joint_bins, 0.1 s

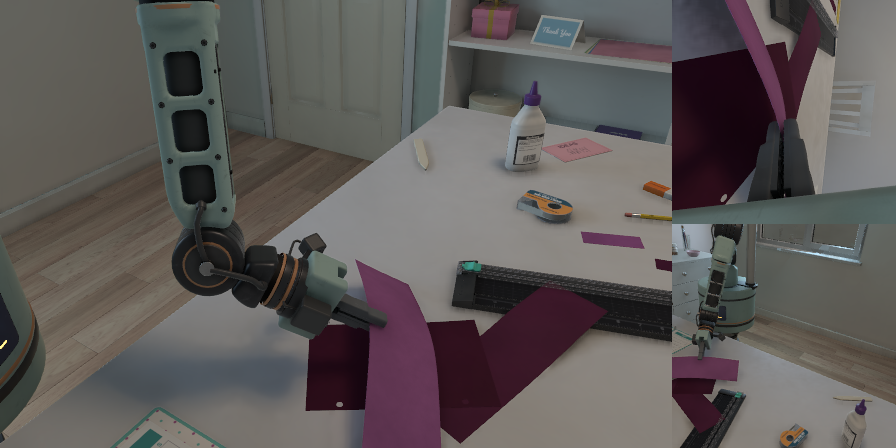R joints -34 61 -17 120 -3 -59 107, 610 204 54, 81 30 -50, 47 17 87, 1. Torso joints 158. Camera 728 -284 511, -30 79 -53, 94 34 -3

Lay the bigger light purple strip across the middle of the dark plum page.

128 131 128 127 128 125 128 1 127
